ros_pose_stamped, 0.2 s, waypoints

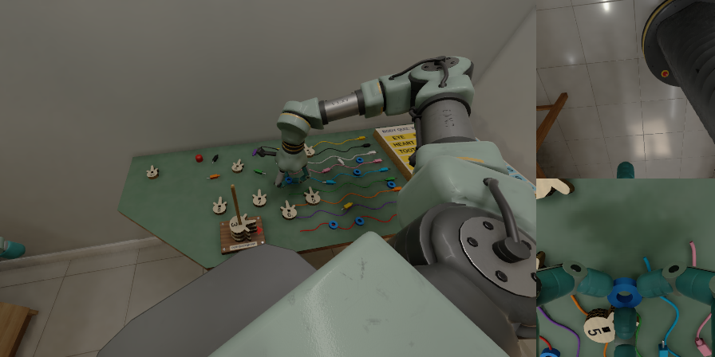R 418 -350 46, 0 0 -100, 27 -96 0, 21, tips 0 -19 132, 16 9 132, -16 9 132. L 348 240 340, 0 0 -100, 0 -100 0, 142, tips 0 82 147, 71 -41 147, -71 -41 147. Base. Head -34 50. Camera 89 -44 599, 53 -36 -77, -56 -83 0
right_pose: {position: {x: 0.4183, y: -0.3502, z: 0.0455}, orientation: {x: -0.991, y: -0.134, z: -0.001, w: 0.002}}
right_gripper: {position: 0.0209}
right_thumb: {thumb_x: 0.0000, thumb_y: -0.0191, thumb_z: 0.1322}
right_index: {index_x: 0.0158, index_y: 0.0089, index_z: 0.1317}
right_middle: {middle_x: -0.0158, middle_y: 0.0087, middle_z: 0.1321}
left_pose: {position: {x: 0.3481, y: 0.2398, z: 0.3396}, orientation: {x: -1.000, y: 0.000, z: 0.000, w: 0.000}}
left_gripper: {position: 0.1421}
left_thumb: {thumb_x: 0.0000, thumb_y: 0.0820, thumb_z: 0.1466}
left_index: {index_x: 0.0711, index_y: -0.0410, index_z: 0.1465}
left_middle: {middle_x: -0.0711, middle_y: -0.0410, middle_z: 0.1465}
base: {forward: 0.0000, left: 0.0000, turn_left: 0.000}
head: {pan: -0.599, tilt: 0.877}

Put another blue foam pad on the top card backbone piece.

right_pose: {position: {x: 0.4123, y: -0.3294, z: 0.1049}, orientation: {x: -0.991, y: -0.134, z: 0.000, w: 0.002}}
right_gripper: {position: 0.0172}
right_thumb: {thumb_x: 0.0000, thumb_y: -0.0182, thumb_z: 0.1317}
right_index: {index_x: 0.0139, index_y: 0.0081, index_z: 0.1306}
right_middle: {middle_x: -0.0138, middle_y: 0.0077, middle_z: 0.1311}
left_pose: {position: {x: 0.3478, y: 0.2399, z: 0.3397}, orientation: {x: -1.000, y: 0.000, z: 0.000, w: 0.000}}
base: {forward: 0.0001, left: 0.0001, turn_left: 0.000}
